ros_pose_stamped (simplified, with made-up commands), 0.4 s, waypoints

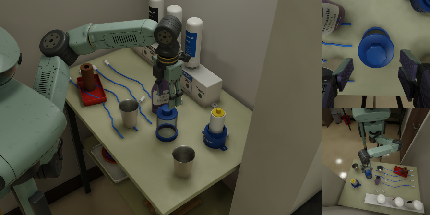R 649 -141 177, 0 -1 -100, -32 -95 0, 66. Base. Camera -130 -639 963, 62 41 -67, 56 -83 0
pose: {position: {x: 0.6489, y: -0.1415, z: 0.1771}, orientation: {x: 0.987, y: -0.161, z: 0.002, w: 0.003}}
gripper: {position: 0.0655}
base: {forward: 0.0000, left: 0.0000, turn_left: 0.000}

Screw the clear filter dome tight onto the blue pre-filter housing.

pose: {position: {x: 0.6488, y: -0.1414, z: 0.1554}, orientation: {x: 0.996, y: -0.093, z: 0.000, w: 0.000}}
base: {forward: 0.0001, left: 0.0000, turn_left: 0.000}
